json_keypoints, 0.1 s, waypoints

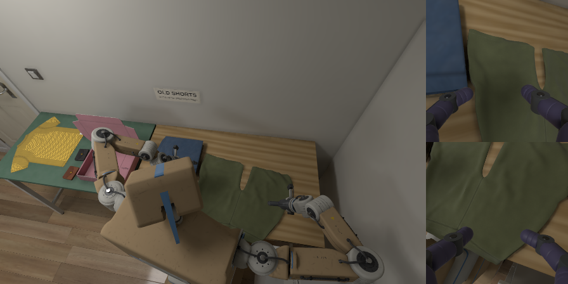R 345 -299 1049, 27 42 -87, 42 -86 -29, 54, tips 0 -36 146, 0 35 146. L 413 199 1019, 56 -32 -76, 8 -89 44, 55, tips 0 36 146, 0 -36 146. Base. Camera -160 -236 2144, 54 27 -80, 38 -92 -5
{"right": {"points": [312.4, -349.3, 1153.2, 329.2, -266.6, 1060.1, 360.5, -330.5, 1038.7], "thumb": [0.0, -35.8, 145.7], "index": [0.0, 35.1, 146.3]}, "left": {"points": [345.8, 237.5, 1111.0, 415.8, 165.0, 1035.8, 409.6, 232.2, 1002.8], "thumb": [0.0, 36.1, 146.1], "index": [0.0, -35.6, 146.4]}, "base": [0.0, 0.0, 0.000]}

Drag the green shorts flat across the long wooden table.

{"right": {"points": [311.8, -346.2, 1152.5, 329.8, -265.4, 1059.1, 358.8, -324.4, 1038.9], "thumb": [0.0, -31.8, 145.7], "index": [0.0, 30.1, 146.3]}, "left": {"points": [348.8, 237.5, 1111.0, 417.9, 167.4, 1034.3, 412.4, 229.1, 1003.9], "thumb": [0.0, 31.1, 146.1], "index": [0.0, -30.6, 146.4]}, "base": [0.1, 0.0, -0.001]}
